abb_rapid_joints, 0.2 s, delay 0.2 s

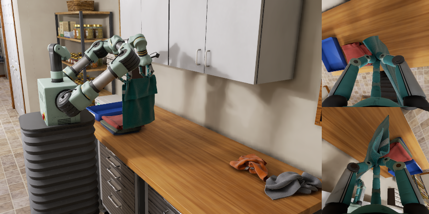R joints 130 23 -86 105 -102 109 121, 425 -33 414, 32 12 -94, -34 94 1, 6, tips 0 -9 147, 12 5 146, -7 8 146. L joints 130 2 -111 58 -101 111 -56, 597 31 416, 32 12 -94, 35 -94 0, 3, tips 0 10 147, -1 -7 144, -10 -2 145. Torso joints 481. Base. Camera -242 -1711 765, 45 85 -28, 88 -47 1
T_ROB_R: MoveAbsJ [129.7,22.7,-85.6,105.3,-102.4,108.9,120.9], vmax, fine, tool0;
T_ROB_R: g_MoveTo 5.6;
T_ROB_R: Set_thumb [0.0,-9.0,147.0];
T_ROB_R: Set_index [11.8,5.4,145.7];
T_ROB_R: Set_middle [-7.0,7.7,145.9];
T_ROB_L: MoveAbsJ [130.1,2.2,-111.1,57.8,-101.4,110.5,-56.1], vmax, fine, tool0;
T_ROB_L: g_MoveTo 2.5;
T_ROB_L: Set_thumb [0.0,10.3,147.0];
T_ROB_L: Set_index [-1.0,-6.8,143.8];
T_ROB_L: Set_middle [-10.3,-2.4,144.7];
Set_torso [480.8];
Set_base [0.0,0.0,0.0];

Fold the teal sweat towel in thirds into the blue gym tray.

T_ROB_R: MoveAbsJ [129.7,22.8,-85.7,105.3,-102.3,108.9,120.7], vmax, fine, tool0;
T_ROB_R: g_MoveTo 17.2;
T_ROB_R: Set_thumb [0.0,14.4,132.5];
T_ROB_R: Set_index [-15.0,-8.6,127.0];
T_ROB_R: Set_middle [15.8,-9.1,126.1];
T_ROB_L: MoveAbsJ [130.0,2.3,-111.0,58.0,-101.5,110.3,-55.7], vmax, fine, tool0;
T_ROB_L: g_MoveTo 16.8;
T_ROB_L: Set_thumb [0.0,-12.6,133.0];
T_ROB_L: Set_index [-18.5,10.9,126.0];
T_ROB_L: Set_middle [14.5,8.2,127.8];
Set_base [-16.1,114.6,-2.5];
